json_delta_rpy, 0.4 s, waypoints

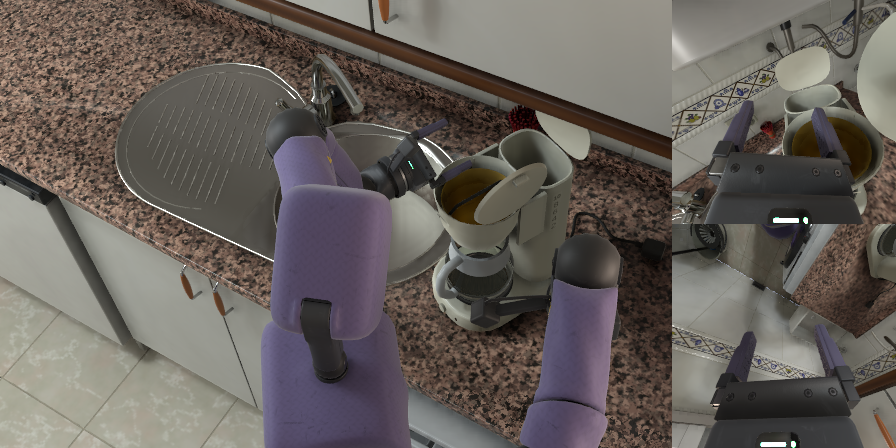R 278 2 643, 0 0 -100, 0 100 0, 68. L 223 528 415, 91 42 1, 38 -81 -45, 68. Camera 75 -519 1625, -3 60 -80, 99 -8 -10

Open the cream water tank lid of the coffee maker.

{"done": true}
